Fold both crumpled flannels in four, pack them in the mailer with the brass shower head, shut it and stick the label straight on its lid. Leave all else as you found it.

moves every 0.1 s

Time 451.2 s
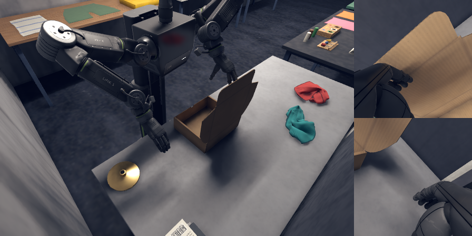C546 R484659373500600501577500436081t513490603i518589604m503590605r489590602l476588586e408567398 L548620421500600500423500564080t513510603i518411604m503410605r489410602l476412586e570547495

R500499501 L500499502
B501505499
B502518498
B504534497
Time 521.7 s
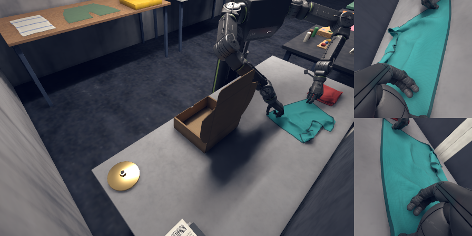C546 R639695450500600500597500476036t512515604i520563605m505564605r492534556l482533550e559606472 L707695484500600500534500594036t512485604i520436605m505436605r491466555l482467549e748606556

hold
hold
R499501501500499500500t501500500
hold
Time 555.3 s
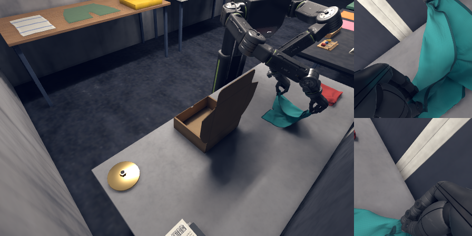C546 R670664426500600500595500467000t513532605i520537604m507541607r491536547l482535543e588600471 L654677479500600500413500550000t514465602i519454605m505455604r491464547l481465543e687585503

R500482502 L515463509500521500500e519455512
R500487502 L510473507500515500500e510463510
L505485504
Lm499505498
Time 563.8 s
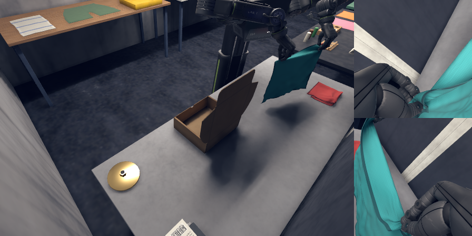C546 R630618469500600500590500456000t513532605i520536603m507541607r491536547l482535543e534566487 L691618498500600500476500597000t514465603i520455605m505456604r491464547l481465543e745562568

hold
hold
R503512494500502500500 L503513495
R506525487500505500500 L506526488e501507487
R509535480500506500500 L510535481e501510482
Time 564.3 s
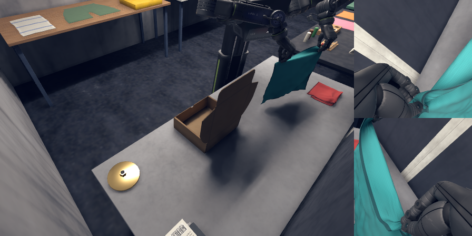C546 R630619468500600500589500455000t513532605i520536603m507541607r491536547l482535543e535566486 L691619498500600500476500597000t514465603i520455605m505456604r491464547l481465543e745563567

R512536476500507500500 L513536476e502516481
R515532472499506500500 L516532473e503522481
R518527470499506500500 L518528470e504525482
R520524468499506500500 L520524468e504526483
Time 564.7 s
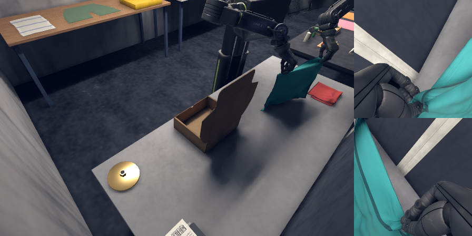C546 R635632459500600500586500448000t513532605i520536604m507541607r491536547l482535543e542570481 L696632488500600500476500597000t514465603i520455605m505456604r491464547l481465543e746568561

R520523466500506500500 L521524466500501500500
R520524466500507500500 L521524466499503500500
R520525466499508499500e533513485 L521526466499506500500
R519527467499508499500e533514486 L520527467499509500500
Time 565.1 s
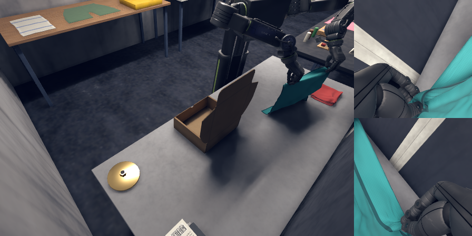C546 R642640448499600501582501442000t513532605i520536604m507541607r491536547l482535543e552573476 L703640477500600501479499598000t514465603i520455605m505456604r491464547l481465543e746575556

R519528468498509499500e531514488 L519528468499510500500
R518529468498508499500 L519529468498511499500e498519484
R518530467496507498500 L519530468496511498500e498523484
R518531467494505497500 L518531467494511497500
